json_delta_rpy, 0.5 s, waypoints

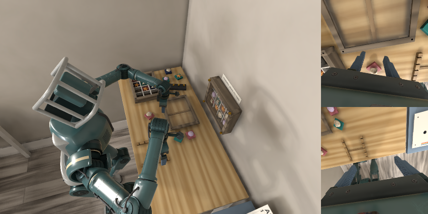R 358 -213 321, 0 0 -100, 0 -100 0, 110. L 505 199 88, 0 0 -100, -40 -91 0, 52. Base. Camera 242 -619 1180, 17 60 -78, 96 -28 0

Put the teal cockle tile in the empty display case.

{"right": {"position": {"x": 0.0, "y": -0.1, "z": -0.1}, "rotation": {"roll": 0.1, "pitch": 0.0, "yaw": 0.0}}, "left": {"position": {"x": 43.0, "y": -205.1, "z": -3.6}, "rotation": {"roll": -0.2, "pitch": -0.1, "yaw": -18.8}}, "base": {"forward": 0.0, "left": 0.1, "turn_left": 0.0}}
